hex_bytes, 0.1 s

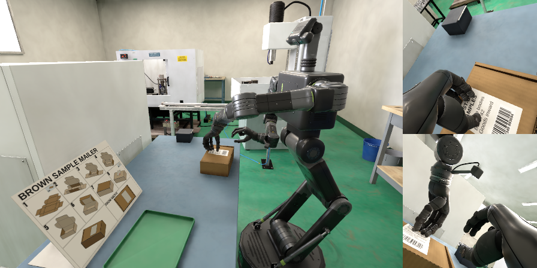R 194 468 1192, -86 46 23, -45 -89 12, 23, tips 15 28 124, 23 65 125, 6 66 125, -10 40 66, -22 39 59. L 69 513 1142, 14 99 -4, 61 -12 -79, 31, tips 15 -24 124, 21 -70 125, 4 -70 125, -13 -70 121, -28 -72 109. Base. Camera 1409, -1 34 94, 100 2 0

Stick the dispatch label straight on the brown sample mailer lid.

72484982A85C7F8809B577FF7EC80080081A80080081480080080080080080080081A7F280080F80578A981800800800800800800800800800800800800800800800800800800
